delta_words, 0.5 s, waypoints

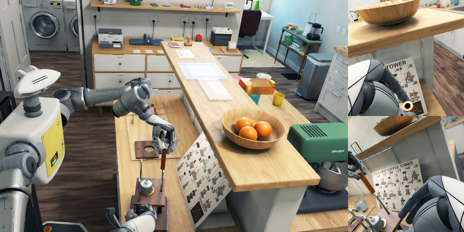R -57 798 720, -27 50 82, 95 0 31, 19, tips 16 33 134, 25 69 135, 6 68 135, -11 69 131. L 21 724 963, 8 91 -41, -98 0 -20, 4, tips 16 -37 134, 18 -64 135, 7 -48 68, -12 -46 60. Base. Camera 1888, 4 50 86, 100 -8 0

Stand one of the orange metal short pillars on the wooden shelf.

R right 0 open 1t500500500i500500500m500500500r500500500 L down 10 close 4t501489497i501511497m500500500r500500500 B500500500
